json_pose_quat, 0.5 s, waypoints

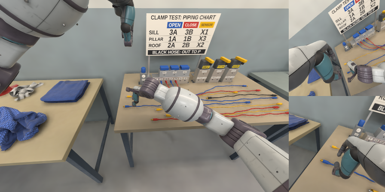R 746 35 45, 3 33 -94, 100 0 3, 13, tips 24 35 133, 26 82 136, 8 54 93. L 655 22 429, 0 0 -100, -100 0 0, 13, tips 24 -34 133, 26 -81 135, 8 -55 93. Base. Head -4 40. Camera 228 -6 529, 76 -5 -64, -7 -100 0
{"right": {"position": [0.746, 0.035, 0.045], "rotation": [0.109, -0.696, -0.698, -0.130], "gripper": 0.013, "thumb": [0.024, 0.035, 0.133], "index": [0.026, 0.082, 0.136], "middle": [0.008, 0.054, 0.093]}, "left": {"position": [0.655, 0.022, 0.429], "rotation": [0.000, 0.707, -0.707, 0.000], "gripper": 0.013, "thumb": [0.024, -0.034, 0.133], "index": [0.026, -0.081, 0.135], "middle": [0.008, -0.055, 0.093]}, "base": [0.000, 0.000, 0.000], "head": [-0.070, 0.699]}

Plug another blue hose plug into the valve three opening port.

{"right": {"position": [0.741, 0.065, 0.025], "rotation": [0.110, -0.696, -0.697, -0.133], "index": [0.026, 0.083, 0.135], "middle": [0.009, 0.054, 0.093]}, "left": {"gripper": 0.014, "thumb": [0.024, -0.034, 0.134]}}
